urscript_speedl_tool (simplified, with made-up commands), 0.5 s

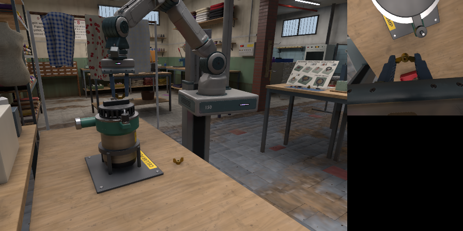R -195 128 775, -1 100 0, -97 0 -24, 35. Base. Camera 355, 0 27 96, 100 1 0

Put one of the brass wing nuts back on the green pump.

speedl(in_tool([0.070, 0.059, -0.060, 0.01, -0.01, -0.44]), a=5)
rq_move(255)
set_base([0.000, 0.000, 0.000])
